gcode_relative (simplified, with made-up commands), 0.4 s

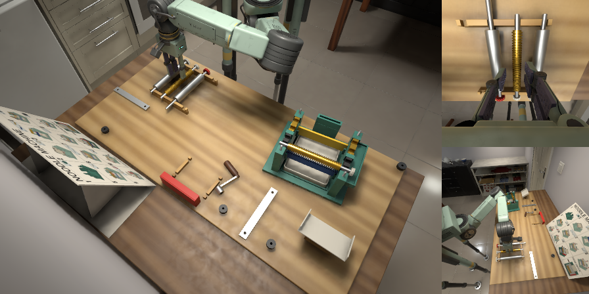R 427 -281 87, 0 1 -100, -51 -86 -1, 36. Base. Camera 1196 -12 795, -54 -9 -83, -12 99 -3

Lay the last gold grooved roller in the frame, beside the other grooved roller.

G91 G1 X-1.3 Y-2.5 Z-2.8 A0.0 B0.0 C0.4 S35.6
